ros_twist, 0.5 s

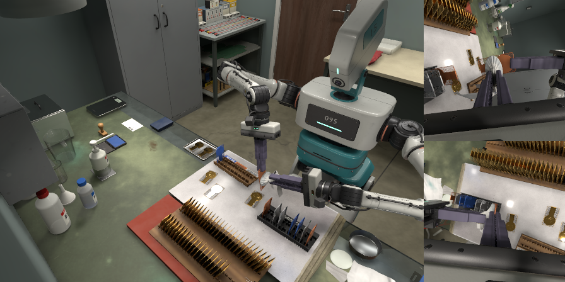R 472 -90 243, 18 26 -95, 12 -96 -24, 1. L 454 -46 199, 12 -96 -26, -5 -26 96, 10. Base. Camera 1140 313 942, -57 -55 -60, -68 73 -3

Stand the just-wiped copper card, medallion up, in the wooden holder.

right_twist: {linear: {x: 0.000, y: 0.000, z: 0.000}, angular: {x: 0.01, y: 0.00, z: 0.00}}
right_gripper: {position: 0.000}
left_twist: {linear: {x: 0.024, y: 0.152, z: 0.011}, angular: {x: 0.00, y: 0.00, z: 0.00}}
left_gripper: {position: 0.000}
cmd_vel: {linear: {x: 0.000, y: 0.000}, angular: {z: 0.000}}
